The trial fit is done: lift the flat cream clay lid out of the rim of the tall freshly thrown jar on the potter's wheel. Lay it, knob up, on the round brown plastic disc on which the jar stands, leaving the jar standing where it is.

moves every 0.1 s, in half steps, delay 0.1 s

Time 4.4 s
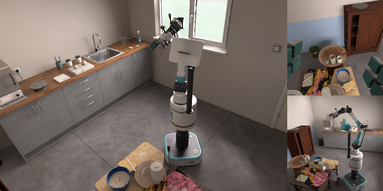C535 R501650613430544444452529583120e582694729

R378556566510524486500
R380560566510520486500
R381566561508518488500
R384574553504516489500
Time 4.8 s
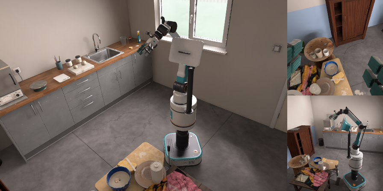C535 R475663626428555457467528590120e587693723

R391586539502514489500
R399598526502512489500
R410610509500508492500
R423620490498504492500
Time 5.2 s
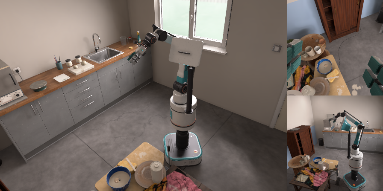C535 R452685631430560462476530592120e587693718

R439626477500502492500
R447628467500500492500
R454628460502496491500
R459626455504494491500
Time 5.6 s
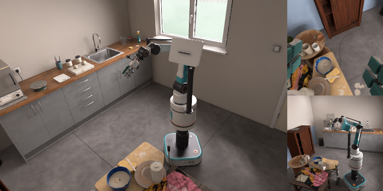C535 R440714623433564461477532592120e581692714

R462626448506492491500
R467624445506490491500
R473624442509488492500
R478622439509488492500
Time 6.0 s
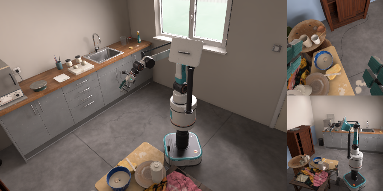C535 R431742611440569460472528592120e569692706

R487620433509488492500
R495620430511486492500
R504618428511486492500
R512618424511486492500
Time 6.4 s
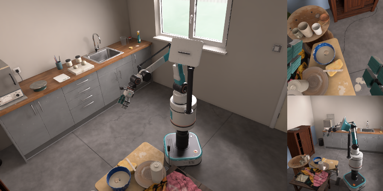C535 R429770594448575460464523590120e554694694

R524614424511486492500
R534610422511488492500
R546606422509488494500
R557604424509488494500
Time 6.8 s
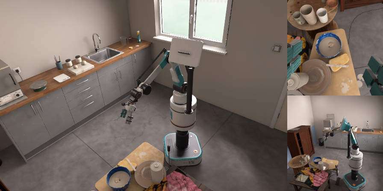C535 R436796577455581462456518588120e543700679

R565600426509490494500
R573596427509492496500
R580594430510492498500
R587592432510492498500
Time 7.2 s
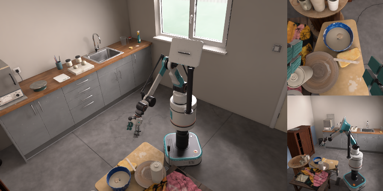C535 R451819560459584465451512586120e539707664

R592588438510494498500
R597584441508494500500
R602582446508494500500
R607582451509496502500
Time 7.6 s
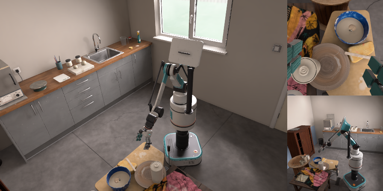C535 R472839547460586469447506585120e541716649

R602574458507496503500
R593564466505496503500
R577550477503498504500
R562538484502498502500
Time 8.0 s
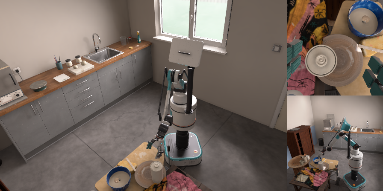C535 R492854538457586471446501584120e548724637

R539522492
R516506499
R502498502
hold
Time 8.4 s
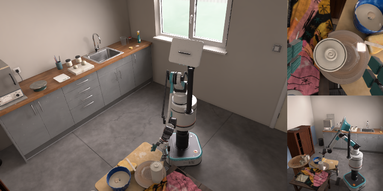C535 R497858537458586472445500583120e549726635

hold
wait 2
R503494504
R503492504
hold
